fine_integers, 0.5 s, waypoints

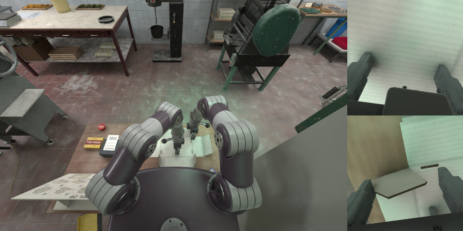R 466 -136 65, 3 0 -100, -100 -1 -3, 92. L 376 -25 15, 0 0 -100, -100 0 0, 94. Base. Head 0 54. Camera 13 0 911, 58 0 -81, 0 -100 0
46627,-13550,6502,-22142,22016,-380,9159,37561,-2460,1477,-22264,22164,2,9399,0,0,0,6,9487

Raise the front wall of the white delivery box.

41776,-13612,8229,-22261,22154,-124,8961,37643,-2472,520,-22259,22123,-113,9400,-5,-3,-1,-24,9485
